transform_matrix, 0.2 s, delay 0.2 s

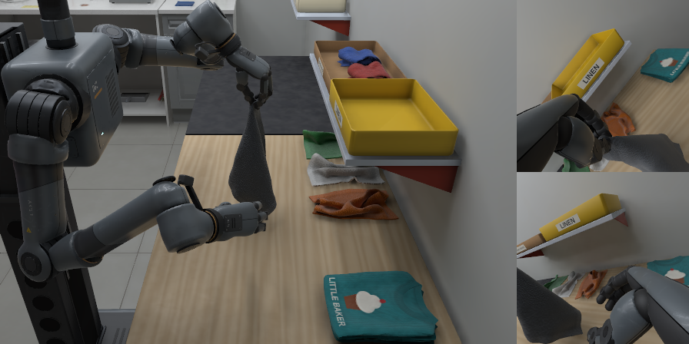R 451 -220 182, -3 86 -51, 100 4 0, 36, tips 17 20 124, 26 73 125, 6 73 125, -15 73 121. L 483 20 337, 2 14 -99, -98 20 0, 0, tips 16 -44 122, 24 -56 124, 6 -53 123, -13 -50 121. Base. Camera 477 -1061 782, 1 86 -51, 100 -1 0
right matrix: -0.020 0.999 -0.029 0.451 0.511 0.035 0.859 -0.220 0.859 0.002 -0.512 0.182; gripper: 0.036; thumb: 0.017 0.020 0.124; index: 0.026 0.073 0.125; middle: 0.006 0.073 0.125; ring: -0.015 0.073 0.121
left matrix: -0.194 -0.981 0.024 0.483 -0.971 0.196 0.139 0.020 -0.140 0.004 -0.990 0.337; gripper: 0.000; thumb: 0.016 -0.044 0.122; index: 0.024 -0.056 0.124; middle: 0.006 -0.053 0.123; ring: -0.013 -0.050 0.121
base: 0.000 0.000 0.000

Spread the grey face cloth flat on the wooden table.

right matrix: -0.014 1.000 -0.020 0.453 0.498 0.025 0.867 -0.220 0.867 0.002 -0.498 0.183; index: 0.026 0.072 0.125; middle: 0.006 0.072 0.125
left matrix: -0.193 -0.981 0.022 0.484 -0.971 0.195 0.137 0.021 -0.139 0.005 -0.990 0.340; thumb: 0.022 -0.074 0.104; index: 0.022 -0.035 0.114; middle: 0.006 -0.044 0.119
